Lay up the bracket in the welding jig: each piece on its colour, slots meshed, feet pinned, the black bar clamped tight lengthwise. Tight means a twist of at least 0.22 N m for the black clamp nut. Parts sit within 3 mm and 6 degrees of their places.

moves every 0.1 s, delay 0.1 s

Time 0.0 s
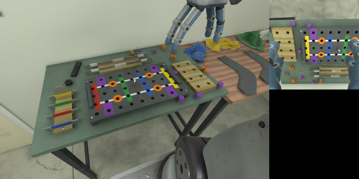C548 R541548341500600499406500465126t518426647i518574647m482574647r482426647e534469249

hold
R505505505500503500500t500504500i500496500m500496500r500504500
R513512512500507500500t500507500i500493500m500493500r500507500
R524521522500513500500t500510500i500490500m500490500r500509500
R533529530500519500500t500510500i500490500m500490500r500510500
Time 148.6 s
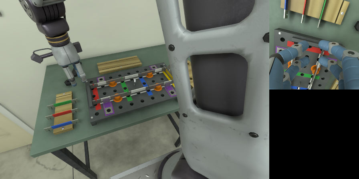C548 R437587338501600500445501583018t518483647i518517647m482517646r482483647e503477287

R452523484500518501500
R466535488499513501500
R481537494499507501500
R492532498500503501500
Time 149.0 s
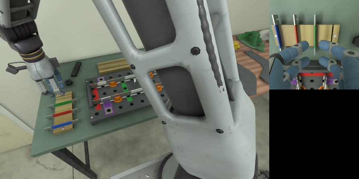C548 R419598332501600499465501594018t518483647i518517647m482517646r482483647e489484290

R498518500
hold
hold
hold
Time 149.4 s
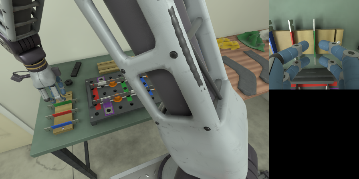C548 R418604331500600500467500594018t518483647i518517647m482517646r482483647e484487292

hold
R500509500
R500518501
R500522501
R500519500
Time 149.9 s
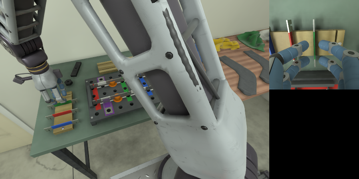C548 R418608331500600500467500594018t518483647i518517647m482517646r482483647e483488293

R500516500
R500514500
R500508500
hold
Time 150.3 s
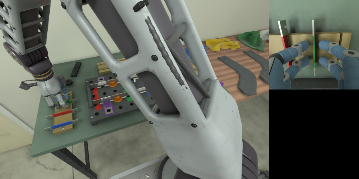C548 R418615332500600500467500594018t518483647i518517647m482517646r482483647e480491295

hold
Rt500504500i500497500m500497500r500503500
Rt500505500i500495500m500496500r500505500
Rt500505500m500496500
Rt500505500i500495500m500496500r500505500
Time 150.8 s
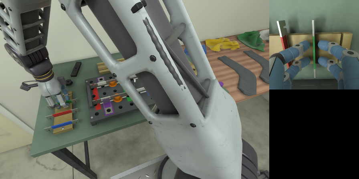C548 R418615332500600500467500594012t518486647i518515647m482515646r482485646e479491295

Rt500505500i500495500m500496500r500505500
Rt500505500i500495500m500496500
Rt500505500i500495500m500496500r500505500
Rt500501500i500499500m500496500r500505500
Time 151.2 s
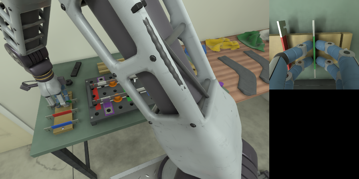C548 R418615332500600500467500594002t518492647i518509647m482511646r482490646e479491295

Rm500495500r500505500
Rt500507496i500490495m500492496r500508496
Rt500520489i500473484m500475485r500525485
Rt500530481i500460471m500462472r500538472
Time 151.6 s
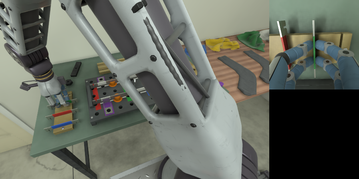C548 R418615332500600500467500594000t518493647i518509647m482508647r482493647e479491295

R500497500t500531479i500457467m500459468r500540468
R500488500i500458468m500460469
R500479500r500539469
R500472500
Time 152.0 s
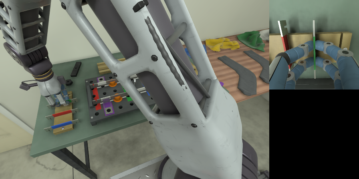C548 R418613331500600500467500594000t518495646i518507646m482507645r482495645e480490294

R510470503500494499500
R526469508500483500500
R540476513500473500500
R548486515500468500500
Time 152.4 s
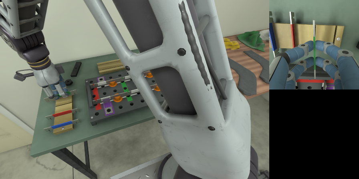C548 R423601333500600500456500590000t518495646i518507646m482507645r482495645e488484291

R552494517500466499500
R553496517500465500500
R552496517500464500500
R552496516501464499500
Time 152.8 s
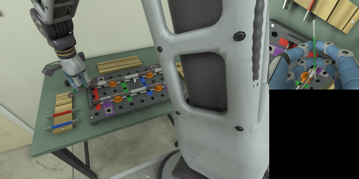C548 R444597340500600499419500559000t518495646i518507646m482507645r482495645e502478290

R552497516501465499500
R553497516500465499500
R551498517500465499500
R549500516501466499500
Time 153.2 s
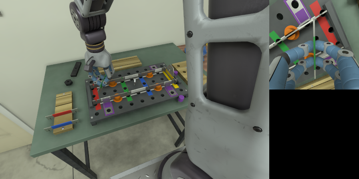C548 R467596347500600499401500511000t518495646i518507646m482507645r482495645e513475289

R541505513501472500500
R529511509500481500500
R516511505500489499500
R506506502
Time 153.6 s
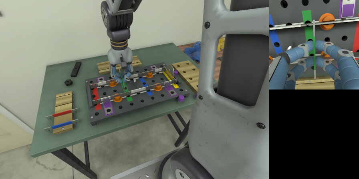C548 R484598352499600499404499471000t518495646i518507646m482507645r482495645e519474290

hold
hold
hold
R500503500500499500500
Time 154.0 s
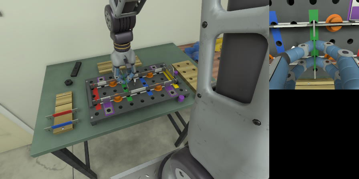C548 R485599353500600500406500467000t518495646i518507646m482507645r482495645e519474291

R500506500
R499506500500499500500
R499505500
R500505500
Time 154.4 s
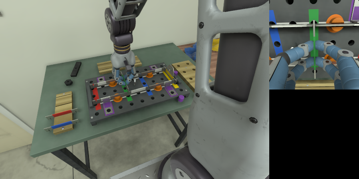C548 R485601353500600500406500466000t518495646i518507646m482507645r482495645e519475292

R500506500
R500507500
R500508500
R500508500
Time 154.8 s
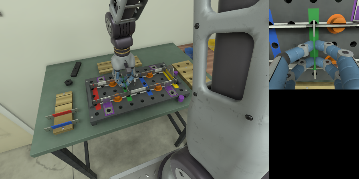C548 R485604353500600500406500465000t518495646i518507646m482507645r482495645e518475294

R500508500
R500508500
R500507500
R500504500
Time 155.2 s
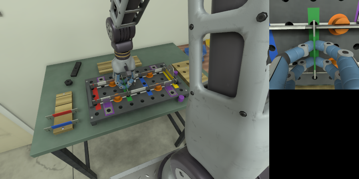C548 R485608353500600500406500466000t518495646i518507646m482507645r482495645e516476296

hold
hold
Rt500516491i500476487m500477487r500522487
Rt500501500i500499500m500499500r500501500
Rt500499500i500501500m500501500r500499500
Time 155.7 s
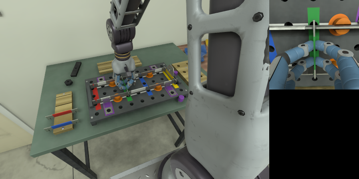C548 R485608353500600499406500466000t518495646i518507646m482507645r482494645e516477297

hold
R500500500t500500499i500500499m500500499r500500499
Rt500500499
Rt500495500i500504500m500504500r500496500
Rt500491500i500507500m500508500r500492500
hold
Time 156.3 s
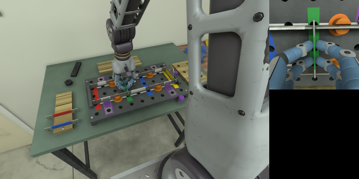C548 R485608353500600500406500465003t518491646i518510646m482510646r482491646e516477297

Rt500496501m500504501r500495501
R500498500t500498501r500497501
R500489500
R498480498500498500500
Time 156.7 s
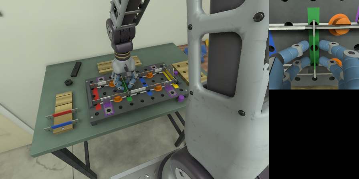C548 R485608353500600500406500465017t518483647i518516646m482517647r482484646e516476296

R486477489500489500500
R473480478500479500500
R462488469500472500500
R456496464500467500500
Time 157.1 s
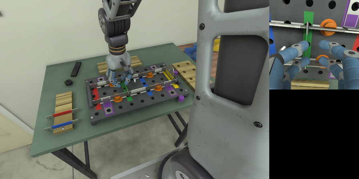C548 R480599348500600500413500451018t518483647i518517646m482517647r482483647e517474289

R453500462500465500500
R454500462499465500500
R454501463499465500500
R453501463499464501500
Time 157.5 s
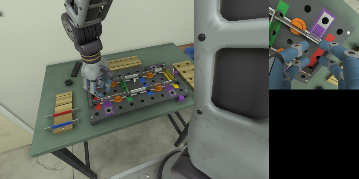C548 R461598333501600500447501415018t518483647i518517646m482517647r482483647e512474283

R453501463500464501500
R454502463500465501500
R456503464499467501500
R460506467499469500500
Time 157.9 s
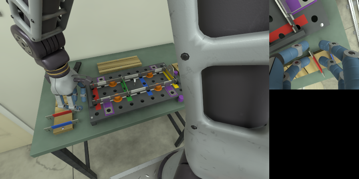C548 R441599317501600500497500400018t518483647i518517646m482517647r482483647e503475280

R470511475500477500500
R481515484500486501500
R491510493499493501500
hold
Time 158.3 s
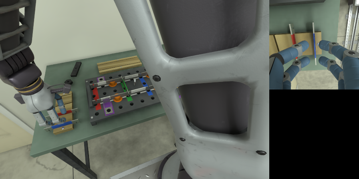C548 R428603306501600500532500405018t518483647i518517646m482517647r482483647e493479278

R500500501
hold
hold
hold
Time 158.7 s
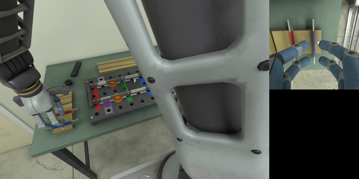C548 R427604306500600499534499406018t518483647i518517646m482517647r482483647e492479279

R500509500
R500518500
R500522500
R500519500
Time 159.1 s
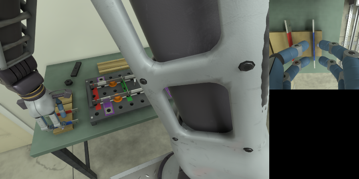C548 R427609306500600499534499406018t518483647i518517646m482517647r482483647e490480280

R500517500
R500514500
R500508500
hold
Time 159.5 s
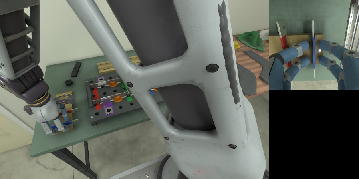C548 R427615306500600499534499406017t518483647i518517646m482517647r482484646e486483281

R500502500m500501500
hold
Rt500502500m500498500r500501500
Rt500505500i500496500m500495500r500505500
hold
Rt500505500m500495500r500505500
Rt500505500i500496500m500495500r500505500
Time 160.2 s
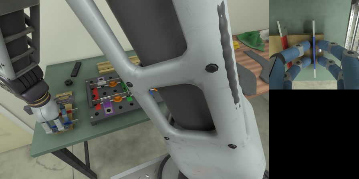C548 R427615306500600500534500406012t518486647i518514646m482513647r482487647e486483281

Rt500505500i500496501m500495500r500505500
Rt500505500m500495500r500505500
Rt500505500i500495500m500495500r500505500
Rt500505500i500495500m500500499r500501500
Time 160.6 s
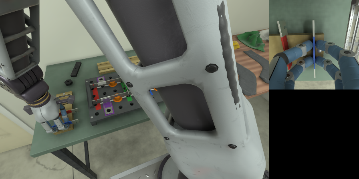C548 R427615306500600500534500406003t518491647i518510647m482509647r482492647e486483281

Rt500501499i500498499m500498499r500502499
Rt500513493i500482491m500480490r500519490
Rt500524485i500467478m500465477r500534477
R500501500t500531478i500458467m500457466r500543466
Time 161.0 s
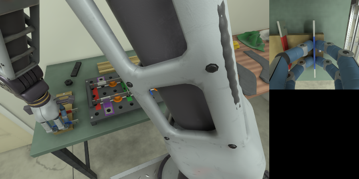C548 R427615306500600500534500406000t518493646i518508646m482508646r482493646e486483282

R500493500t500530479i500459468m500458467r500542467
R500484500t500529480i500460469
R500474499r500541468
R502468501500501500500
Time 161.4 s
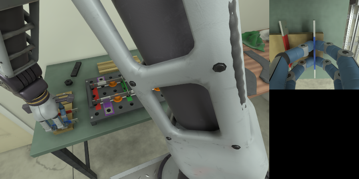C548 R427612306500600499534499406000t518495645i518507646m482506646r482494646e488482281

R508459505500505500500
R517455512500510500500
R532466522500517500500
R545482531500524500500
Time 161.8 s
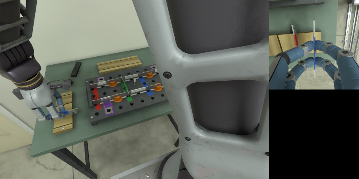C548 R430596308500600500527500404000t518495645i518507646m482506646r482494646e499476277

R551494534500528499500
R552498535500529499500
R551501536500528499500
R552500535500528500500
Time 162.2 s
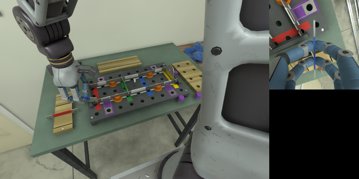C548 R451591322500600499488499401000t518495645i518507646m482506646r482494646e512472277

R552500535500529499500
R552500535501529499500
R552501535501528499500
R553500535500528499500
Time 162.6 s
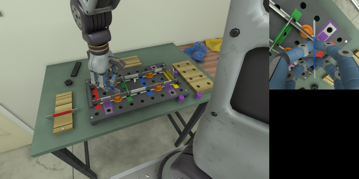C548 R473591337499600499448499414000t518495645i518507646m482506646r482494646e520471279

R552500536500528499500
R551501536501528499500
R549506534501527499500
R545512530500524499500
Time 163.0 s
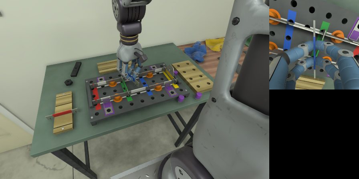C548 R494591351499600499418499442000t518495645i518507646m482506646r482494646e525471283

R531517521500517499500
R517520512500510499500
R507514505
hold
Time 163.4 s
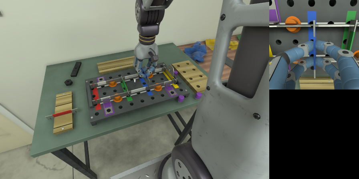C548 R508598361500600499406499466000t518495645i518507646m482506646r482494646e527473292

hold
R499500500
hold
hold
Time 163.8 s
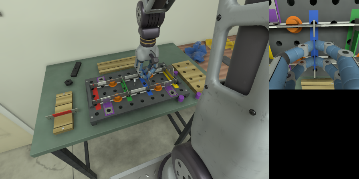C548 R509599361500600499406500466000t518495645i518507646m482506646r482494646e527474293

R500503501
R499506502500499500500
R499507501
R500506500
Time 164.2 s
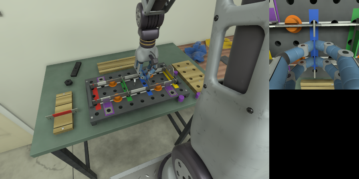C548 R509601362500600499406500466000t518495645i518507646m482506646r482494646e527474294

R500505500
R500506500
R500507500
R500508500
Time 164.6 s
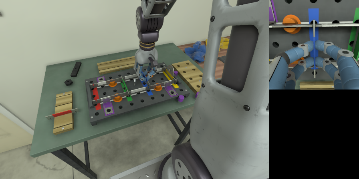C548 R509603361500600499406500466000t518495645i518507646m482506646r482494646e526475296

R500508500
R500508500
R500508500
R500508500
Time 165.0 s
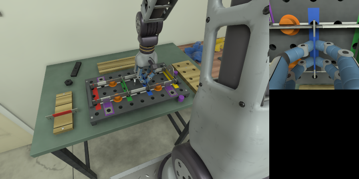C548 R509607361500600499406500466000t518495645i518507646m482506646r482494646e526476299

R500505500
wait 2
Rt500522487i500467478m500466477r500533478
R500500501t500508496i500488494m500487494r500513494
Rt500499500i500500501m500500501r500501500
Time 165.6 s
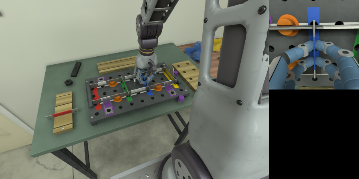C548 R509608361500600499406500466000t518495645i518507646m482507646r482494646e525476300

R500500500i500501500m500501500r500499500
hold
Rt500500499i500500499m500500499r500500499
Rt500498499i500502499m500502499r500498499
